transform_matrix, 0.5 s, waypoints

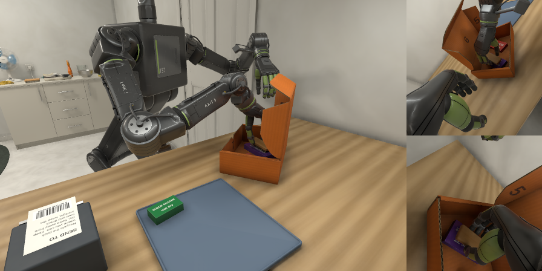R 468 -36 48, 10 -6 -99, 59 81 1, 31, tips 15 22 124, 21 68 126, 4 68 126, -13 65 121, -28 64 109. L 429 165 167, 0 0 -100, -60 80 0, 53, tips 15 -13 125, 21 -81 126, 4 -81 125, -12 -82 121, -27 -84 109. Base. Camera 610 -737 349, -42 83 -38, 90 44 -3
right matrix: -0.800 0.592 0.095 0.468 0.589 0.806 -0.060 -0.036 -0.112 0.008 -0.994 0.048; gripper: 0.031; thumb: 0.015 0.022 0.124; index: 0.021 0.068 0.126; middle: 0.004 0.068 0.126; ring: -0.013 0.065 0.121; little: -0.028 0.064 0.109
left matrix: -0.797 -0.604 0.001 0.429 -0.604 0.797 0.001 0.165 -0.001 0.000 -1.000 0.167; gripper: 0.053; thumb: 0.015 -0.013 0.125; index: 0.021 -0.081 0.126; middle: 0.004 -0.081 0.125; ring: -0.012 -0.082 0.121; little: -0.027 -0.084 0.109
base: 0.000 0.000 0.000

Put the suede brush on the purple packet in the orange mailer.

right gripper: 0.043; thumb: 0.015 0.019 0.124; index: 0.021 0.076 0.126; middle: 0.004 0.075 0.126; ring: -0.013 0.075 0.121; little: -0.028 0.078 0.109
left matrix: -0.797 -0.604 0.001 0.429 -0.604 0.797 0.002 0.166 -0.002 0.001 -1.000 0.167; thumb: 0.014 -0.013 0.125; little: -0.027 -0.084 0.110
